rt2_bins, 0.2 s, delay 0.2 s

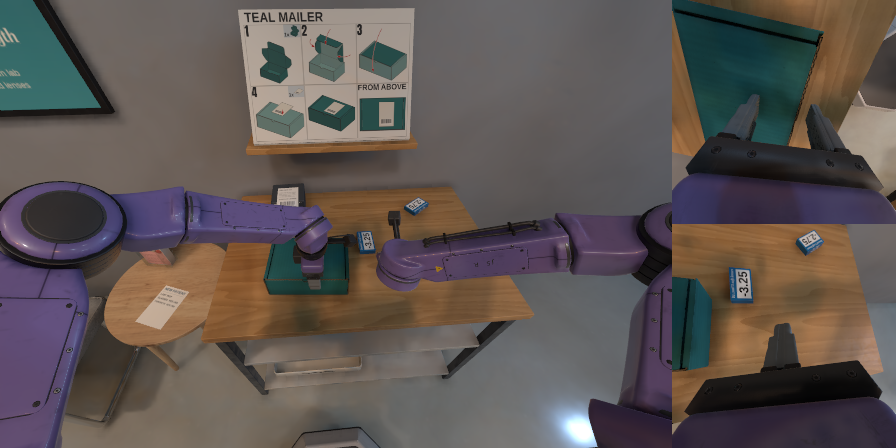R 522 -204 147, 65 -29 -70, 0 -92 38, 0. L 523 15 88, 15 -1 -99, -99 7 -15, 66. Base. Head -5 45. Camera 131 -6 663, 70 -6 -71, -8 -100 0

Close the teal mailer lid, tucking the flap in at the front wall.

0 132 127 130 141 148 124 254 130 129 145 128 128 128 76 128 128 128 128 128
